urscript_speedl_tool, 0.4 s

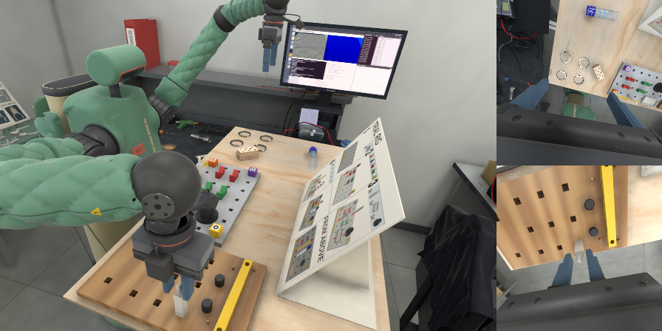R -90 410 274, 0 100 0, 95 0 -32, 26. L 86 180 986, 0 100 0, -27 0 -96, 110. Base. Camera 1581, 3 52 85, 100 -6 0

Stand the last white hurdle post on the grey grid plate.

speedl(in_tool([0.000, -0.001, 0.032, 0.00, 0.00, 0.00]), a=5) # right
rq_move(195) # right
speedl(in_tool([0.000, 0.000, 0.000, 0.00, 0.00, 0.00]), a=5) # left
rq_move(0) # left
set_base([0.000, 0.000, 0.000])
